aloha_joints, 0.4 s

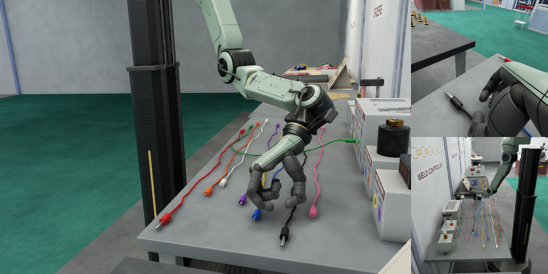R joints 50 24 60 -43 -78 129, 351 -562 29, 17 -43 -89, -95 -31 -3, 10, tips 22 36 129, 23 78 131, 8 52 90, -14 48 80. Torso joints 765. Base. Camera 362 -1217 364, -23 94 -25, 97 23 -5
[0.874, 0.418, 1.042, -0.757, -1.363, 2.245, 0.09, 0.022, 0.036, 0.129, 0.023, 0.078, 0.131, 0.008, 0.052, 0.090, -0.014, 0.048, 0.080, 0.765, 0.000, 0.000, 0.000]

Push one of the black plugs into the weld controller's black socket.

[0.890, 0.557, 0.757, -0.784, -1.262, 2.355, 0.09, 0.022, 0.035, 0.129, 0.023, 0.077, 0.130, 0.008, 0.052, 0.090, -0.014, 0.048, 0.080, 0.765, 0.000, 0.000, 0.000]
